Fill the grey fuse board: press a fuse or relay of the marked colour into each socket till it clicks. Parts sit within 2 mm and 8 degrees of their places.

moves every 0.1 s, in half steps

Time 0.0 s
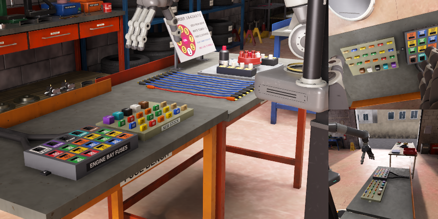C516 R492560655500600500425500434152t500408676i530590678m500590678r470590678e587472675

hold
R500500502
hold
B500500501
B500500502
B500500503
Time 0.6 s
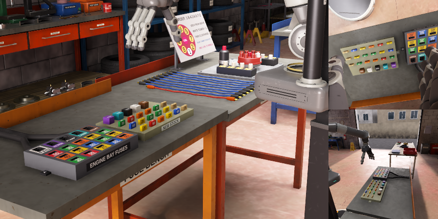C516 R492560655500600500425500433152t500408676i530590678m500590678r470590678e587472675

R501500504 B500500503
R501500506500502500500 B500500503
R499500506 B500500504
R499498506 B500500505
R501500506 B500500505
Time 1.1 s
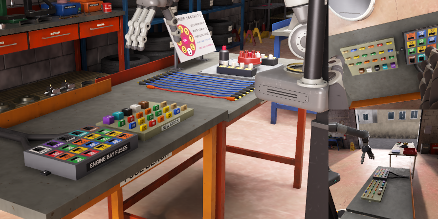C516 R492560655500600500426500433152t500408676i530590678m500590678r470590678e587472675

R501500508500502500500 B500500505
R500500510 B500500505
R500500510500502500500 B500500506
R500500510500504500500 B500500507
R500498510 B500500507
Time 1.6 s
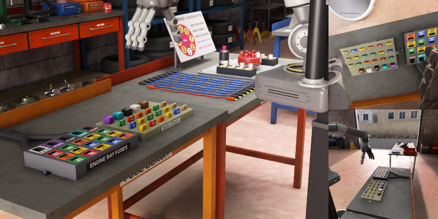C516 R492560654500600500426500433152t500408676i530590678m500590678r470590678e587472674

R500498512500502500500 B500500508
R501500516500502500500 B500500508
R501500516500504500500 B500500509
R501500516 B500500509
R501500516500502500500 B500500510
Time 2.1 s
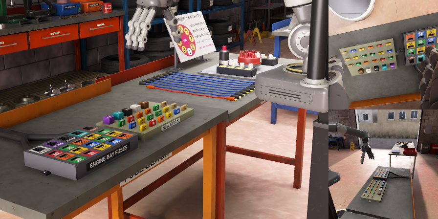C516 R492560654500600500426500433152t500408676i530590678m500590678r470590678e587472673

R499500518500504500500 B500500510
R499500518500504500500 B500500510
R499500520500504500500 B500500511
R501500520500504500500 B500500512
R501500520500504500500 B500500512
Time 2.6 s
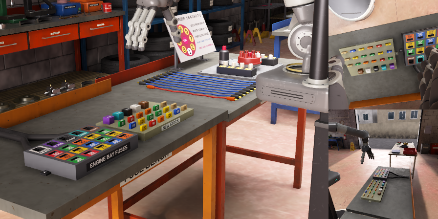C516 R492560653500600500427500432152t500408676i530590678m500590678r470590678e587472672

R500500522500506500500 B500500512
R500500524500506500500 B500500513
R500500524502504500500 B500500513
R500498522502504500500 B500500513
R500498524500506500500 B500500514
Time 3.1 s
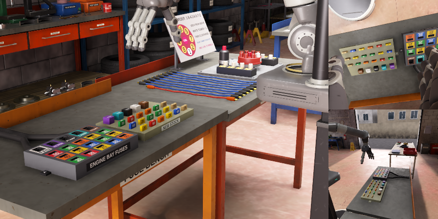C516 R492560653500600500427500432152t500408676i530590678m500590678r470590678e587472671

R500500526500506500500 B500500515
R500500526500506500500 B500500515
R498500527500506500500 B500500515
R498500529500506500500 B500500516
R499500531500506500500 B500500517
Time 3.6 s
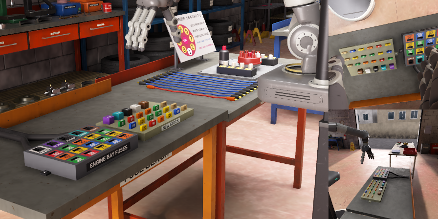C516 R492560652500600500427500432152t500408676i530590678m500590678r470590678e588471670

R499500531500506500500 B500500517
R499500531500506500500 B500500517
R499500533500506500500 B500500517
R499500535500508500500 B500500517
R499500535500508500500 B500500518
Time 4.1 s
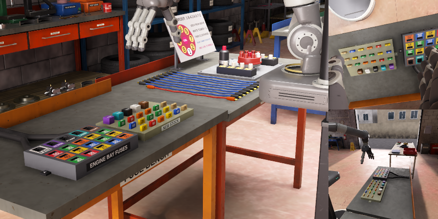C516 R492560652500600500427500432152t500408676i530590678m500590678r470590678e588471669

R499500533500506500500 B500500519
R499500533500506500500 B500500519
R500498536500508500500 B500500519
R500498538502508500500 B500500519
R500500536502508500500 B500500520
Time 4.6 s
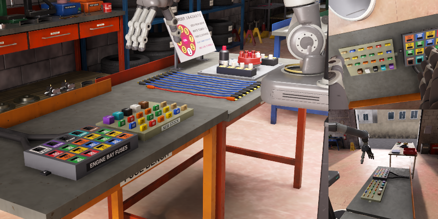C516 R493560652500600500427500432152t500408676i530590678m500590678r470590678e588471667

R499500535500508500500 B500500520
R500500536500508500500 B500500520
R498500541500508500500 B500500521
R498500539500508500500 B500500521
R500500536500508500500 B500500521
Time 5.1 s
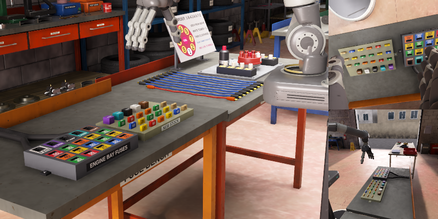C516 R492560651500600500427500432152t500408676i530590678m500590678r470590678e588471666

R500500540500508500500 B500500521
R499500543500508500500 B500500522
R497500543500508500500 B500500522
R498500541502510500500 B500500522
R498500541502510500500 B500500522
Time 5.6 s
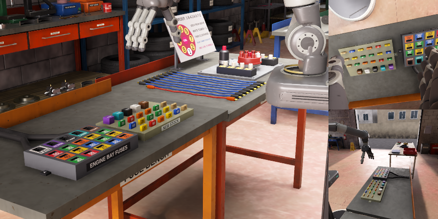C516 R493560651500600500427500432152t500408676i530590678m500590678r470590678e588471664

R499500543500508500500 B500500523
R499500543500508500500 B500500523
R499500543500510500500 B500500523
R499500545500510500500 B500500523
R499500545500508500500 B500500524
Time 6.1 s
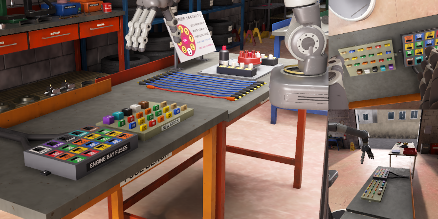C516 R493560651500600500427500431152t500408676i530590678m500590678r470590678e588470662

R499498543500508500500 B500500524
R499498545500510500500 B500500524
R499500547500510500500 B500500524
R497500547502510500500 B500500524
R497500547502510500500 B500500524
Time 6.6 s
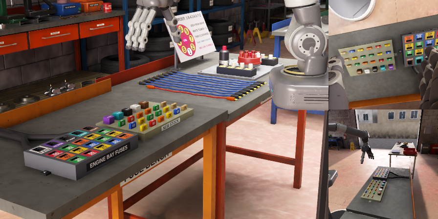C516 R492560651500600500427500431152t500408676i530590678m500590678r470590678e588470661

R499500545500510500500 B500500524
R499500547500510500500 B500500525
R499500547500510500500 B500500525
R499500547500510500500 B500500525
R497500547500510500500 B500500524
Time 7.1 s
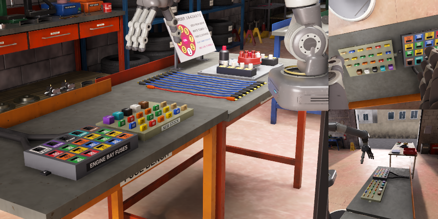C516 R493560651500600500427500431152t500408676i530590678m500590678r470590678e589470659

R497500547500510500500 B500500525
R498500549502510500500 B500500525
R499500547502510500500 B500500525
R499500547500510500500 B500500525
R500500549500510500500 B500500525
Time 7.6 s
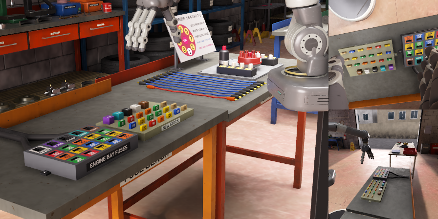C516 R493560651500600500427500431152t500408676i530590678m500590678r470590678e589470657

R500498549500510500500 B500500525
R497498547500510500500 B500500525
R497500547500510502500 B500500525
R497502547500510500500 B500500525
R500500549500510500500 B500500525
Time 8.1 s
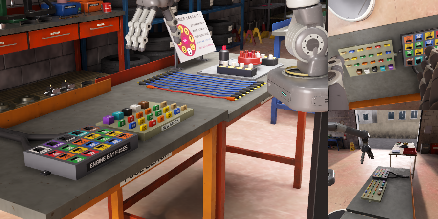C516 R492560651500600499427500432152t500408676i530590678m500590678r470590678e589470655

R500500549502510500500 B500500525
R500498549502510500500 B500500525
R497500547500510500500 B500500525
R497500547500510500500 B500500524
R498500549500510500500 B500500524
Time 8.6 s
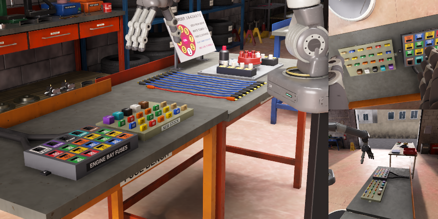C516 R492560651500600500427500432152t500408676i530590678m500590678r470590678e589470653

R500500549500510500500 B500500525
R499500547500510500500 B500500525
R499500545502510500500 B500500524
R497500547502510500500 B500500524
R497500547500510500500 B500500524
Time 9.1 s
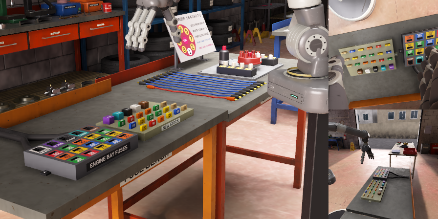C516 R492560652500600500427500432152t500408676i530590678m500590678r470590678e589471652

R499500545500508500500 B500500524
R499500547500510500500 B500500524
R499500545500510500500 B500500524
R499500545500510500500 B500500523
R499500547500510500500 B500500523
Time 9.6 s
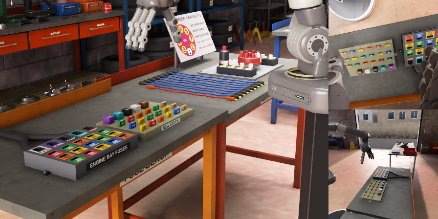C516 R492560652500600500427500432152t500408676i530590678m500590678r470590678e589471650

R499500545500508500500 B500500523
R499500543502508500500 B500500523
R499500543502510500500 B500500523
R499500545500510500500 B500500523
R499500545500510500500 B500500522
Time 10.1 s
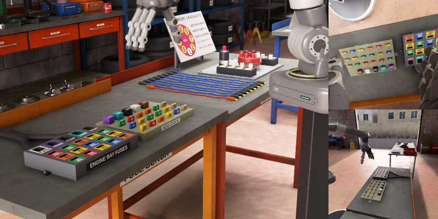C516 R492560652500600500427500432152t500408676i530590678m500590678r470590678e589471648

R499500545500510500500 B500500522
R499500543500508500500 B500500522
R498500541500508502500 B500500522
R498498541500508502500 B500500521
R501498542500508500500 B500500521
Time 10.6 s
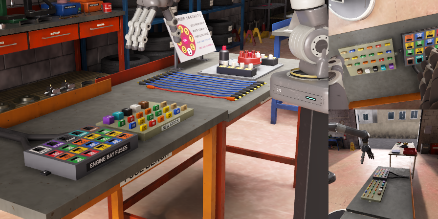C516 R492560652500600500427499432152t500408676i530590678m500590678r470590678e589471647

R499500543502510500500 B500500521
R498500539502510500500 B500500520
R500500538500508500500 B500500520
R500500540500508500500 B500500520
R498500539500508500500 B500500520
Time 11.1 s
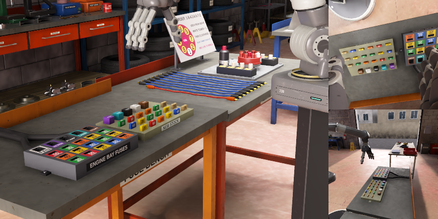C516 R493560653500600500426500432152t500408676i530590678m500590678r470590678e589471646

R498500537500508500500 B500500519
R500500536500508500500 B500500518
R500500536500508500500 B500500518
R500500536500508500500 B500500518
R499500535500506500500 B500500518
